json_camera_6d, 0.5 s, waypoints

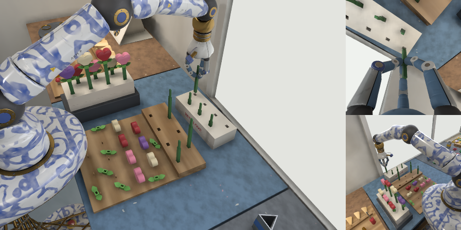R 93 -153 1043, -3 71 71, -52 -61 59, 5, tips 0 -10 146, 9 6 146, -10 5 147. Base. Camera 792, 4 -70 -71
{"arm": {"position": [0.093, -0.153, 1.043], "rotation": [-0.851, 0.355, -0.386, -0.524, -0.613, 0.591], "gripper": 0.005, "thumb": [0.000, -0.010, 0.146], "index": [0.009, 0.006, 0.146], "middle": [-0.010, 0.005, 0.147]}, "base": [0.000, 0.000, 0.000]}

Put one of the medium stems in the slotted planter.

{"arm": {"position": [0.093, -0.145, 1.050], "rotation": [-0.822, 0.404, -0.401, -0.569, -0.605, 0.557], "gripper": 0.000, "thumb": [0.000, -0.007, 0.145], "index": [0.002, 0.004, 0.143], "middle": [-0.003, 0.002, 0.143]}, "base": [0.000, 0.000, 0.000]}
